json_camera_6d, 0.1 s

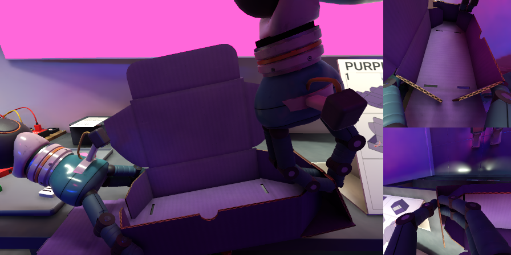R 154 68 237, 35 89 29, -94 34 11, 0, tips 0 -24 147, 12 -9 140, -12 -7 140. L -65 129 301, 89 45 12, 1 24 -97, 126, tips 0 86 139, 12 -79 143, -12 -71 144. Base. Head 0 17. Camera 245, 0 -96 -30
{"right": {"position": [0.154, 0.068, 0.237], "rotation": [0.003, 0.305, -0.952, -0.935, 0.338, 0.106], "gripper": 0.000, "thumb": [0.000, -0.024, 0.147], "index": [0.012, -0.009, 0.140], "middle": [-0.012, -0.007, 0.140]}, "left": {"position": [-0.065, 0.129, 0.301], "rotation": [0.464, -0.862, -0.204, 0.010, 0.236, -0.972], "gripper": 0.126, "thumb": [0.000, 0.086, 0.139], "index": [0.012, -0.079, 0.143], "middle": [-0.012, -0.071, 0.144]}, "base": [0.000, 0.000, 0.000], "head": [-0.001, 0.301]}

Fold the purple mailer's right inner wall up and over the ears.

{"right": {"position": [0.134, 0.066, 0.235], "rotation": [0.003, 0.296, -0.955, -0.946, 0.311, 0.094], "gripper": 0.000, "thumb": [0.000, 0.009, 0.132], "index": [0.012, -0.011, 0.137], "middle": [-0.012, -0.011, 0.137]}, "left": {"position": [-0.052, 0.128, 0.298], "rotation": [0.463, -0.867, -0.184, 0.022, 0.219, -0.976], "gripper": 0.126, "thumb": [0.000, 0.070, 0.147], "index": [0.012, -0.072, 0.146], "middle": [-0.012, -0.054, 0.148]}, "base": [0.000, 0.000, 0.000], "head": [-0.002, 0.301]}
